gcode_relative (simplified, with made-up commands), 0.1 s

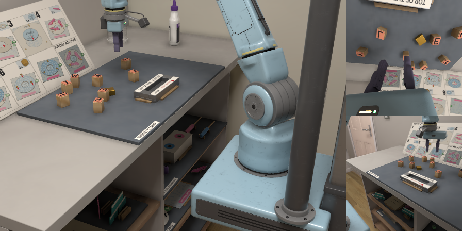R 570 -91 144, 0 0 -100, -33 94 0, 38. Camera -181 1051 573, 40 -81 -44, -90 -44 0

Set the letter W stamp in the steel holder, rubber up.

G91 G1 X18.8 Y10.2 Z-8.9 A-0.1 B0.2 C1.3 S38.0
